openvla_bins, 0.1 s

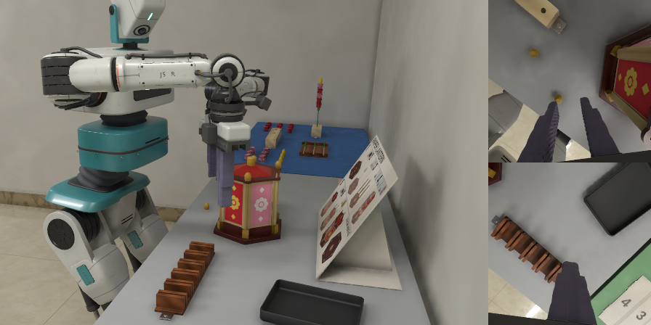R -39 76 933, -3 96 28, 40 27 -88, 0. L -87 38 1419, -3 96 28, 60 24 -76, 32. Base. Camera 559, 3 -96 -28

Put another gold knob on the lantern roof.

128 128 128 128 128 128 0 121 142 135 128 128 128 65 128 128 128
